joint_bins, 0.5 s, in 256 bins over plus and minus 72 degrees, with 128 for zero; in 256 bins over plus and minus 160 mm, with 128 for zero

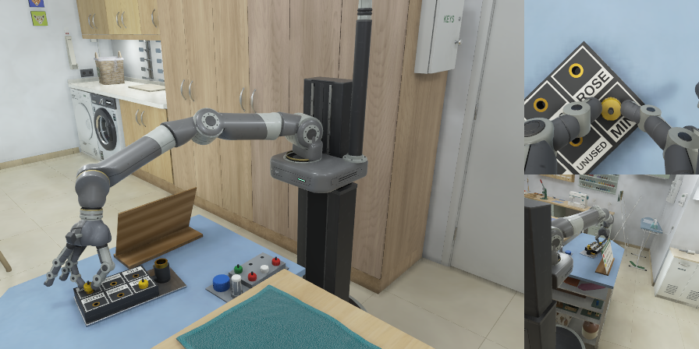R joints 19 76 33 39 -39 65 33, 890 -58 75, 28 19 -94, 58 -81 0, 20, tips 0 -23 176, 30 100 175, 0 20 178, -30 100 175. Torso joints 781. Base. Camera 1181 979 737, -64 -69 -34, -73 68 -1

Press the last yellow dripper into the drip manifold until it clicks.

128 129 128 127 128 127 128 9 128 128 128 128 128 128 128 128 128 128 128 128 128 128 128 128
